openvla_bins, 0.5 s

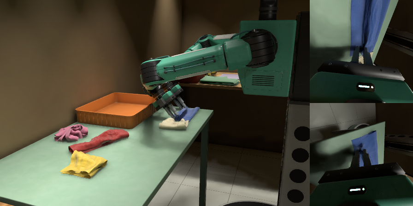R 161 22 1741, 60 80 -4, 70 -55 -46, 12. L 104 66 1575, 60 80 -4, 70 -55 -45, 13. Base. Camera 489, -1 -97 -26

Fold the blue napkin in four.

130 124 126 128 128 129 41 130 124 126 128 127 128 41 128 128 128
